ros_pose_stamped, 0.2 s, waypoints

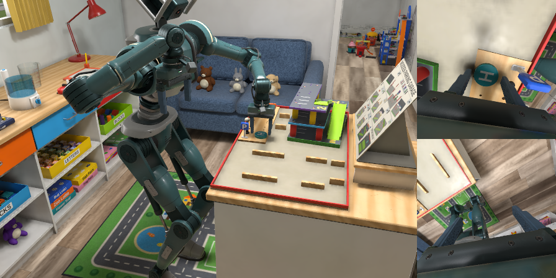R 239 -313 347, 0 -1 -100, -19 -98 1, 110. L 375 183 43, 0 0 -100, -99 -10 0, 66. Base. Camera 794 -1301 800, -37 81 -46, 92 40 -3
right_pose: {position: {x: 0.2388, y: -0.3126, z: 0.3472}, orientation: {x: 0.995, y: -0.097, z: -0.002, w: 0.003}}
right_gripper: {position: 0.1100}
left_pose: {position: {x: 0.3746, y: 0.1830, z: 0.0434}, orientation: {x: -0.742, y: 0.670, z: -0.003, w: 0.000}}
left_gripper: {position: 0.0663}
base: {forward: 0.0000, left: 0.0000, turn_left: 0.000}

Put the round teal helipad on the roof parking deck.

right_pose: {position: {x: 0.2387, y: -0.3124, z: 0.3472}, orientation: {x: 0.995, y: -0.097, z: -0.002, w: 0.003}}
left_pose: {position: {x: 0.3749, y: 0.1839, z: 0.0324}, orientation: {x: -0.742, y: 0.670, z: -0.003, w: 0.001}}
base: {forward: 0.0001, left: -0.0002, turn_left: 0.000}
